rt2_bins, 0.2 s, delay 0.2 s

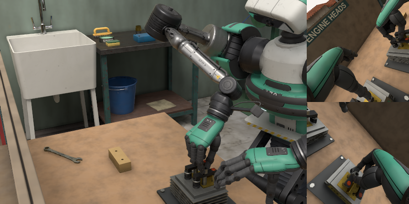R 444 19 911, 0 0 -100, 100 0 0, 1, tips 11 34 124, 17 56 125, 6 44 69, -9 40 61, -21 40 55. L 503 189 965, 24 -26 -94, -57 75 -35, 96, tips 15 12 123, 21 -106 124, 4 -106 125, -13 -107 122, -28 -104 102. Base. Camera 1060 577 1441, -58 -72 -38, -78 63 -2

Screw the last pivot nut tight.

0 128 128 128 128 128 102 255 128 128 128 128 128 128 128 128 127 127 129 127 128 129 127 128 128 128 128 128 128 0 128 128 128 128 128 128 128 128 128 128 128 128 128 128 128 128 128 128
